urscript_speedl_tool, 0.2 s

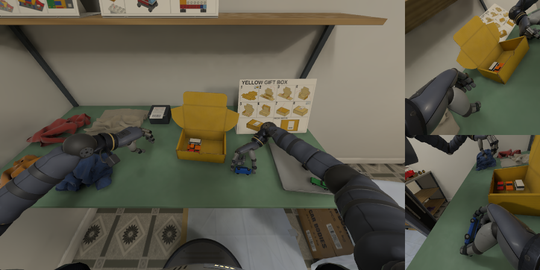R 185 553 317, -9 67 -74, -99 0 12, 56, tips 15 -1 124, 15 95 126, 6 44 74, -10 41 66, -21 39 60. L -236 444 369, 19 94 27, -54 34 -77, 36, tips 15 -21 124, 21 -73 126, 4 -72 125, -12 -73 121, -28 -75 110. Base. Head 0 46. Camera 575, 0 72 70, 100 0 0

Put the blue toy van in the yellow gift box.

speedl(in_tool([-0.006, -0.004, 0.006, 0.00, 0.00, 0.00]), a=5) # right
rq_move(126) # right
set_thumb([0.000, 0.039, 0.000]) # right
set_index([0.000, -0.040, 0.000]) # right
set_middle([0.000, 0.000, 0.000]) # right
set_ring([0.000, 0.000, 0.000]) # right
set_little([0.000, 0.000, 0.000]) # right
speedl(in_tool([0.000, 0.000, 0.000, 0.00, 0.00, 0.00]), a=5) # left
rq_move(159) # left
set_thumb([0.000, 0.000, 0.000]) # left
set_index([0.000, 0.000, 0.000]) # left
set_middle([0.000, 0.000, 0.000]) # left
set_ring([0.000, 0.000, 0.000]) # left
set_little([0.000, 0.000, 0.000]) # left
set_base([0.000, 0.000, 0.00])
set_head([0.00, 0.00])
